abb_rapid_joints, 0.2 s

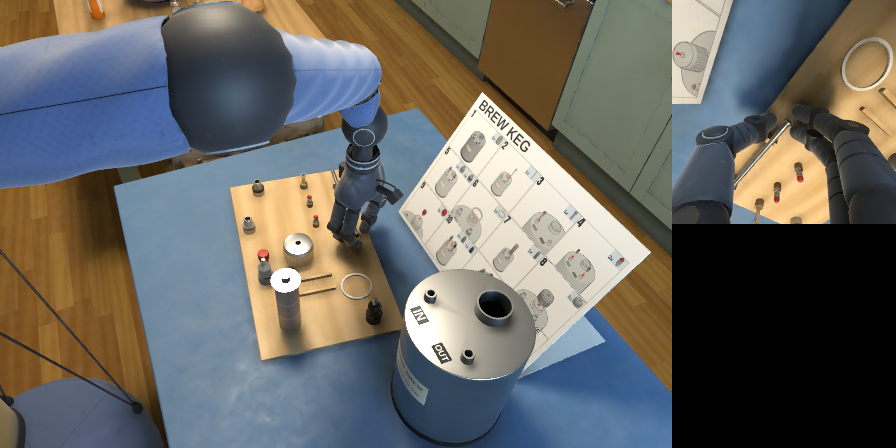R joints 99 6 -125 79 -57 15 -53, 840 54 31, 0 0 -100, -79 -61 0, 17, tips 0 -21 176, 15 19 178, -15 19 178. Torso joints 784. Base. Camera 651 -658 845, 13 67 -73, 98 -19 0
MoveAbsJ [98.7,5.7,-125.4,79.1,-57.5,14.6,-52.5], vmax, fine, tool0;
g_MoveTo 17.4;
Set_thumb [0.0,-20.8,176.3];
Set_index [15.2,19.0,177.7];
Set_middle [-15.2,19.0,177.7];
Set_torso [784.3];
Set_base [0.0,0.0,0.0];

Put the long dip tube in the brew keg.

MoveAbsJ [98.6,5.6,-125.4,79.0,-57.5,14.7,-52.5], vmax, fine, tool0;
g_MoveTo 17.8;
Set_thumb [0.0,-21.2,176.4];
Set_index [15.2,19.1,177.8];
Set_middle [-15.2,19.1,177.8];
Set_base [0.1,-0.1,0.0];
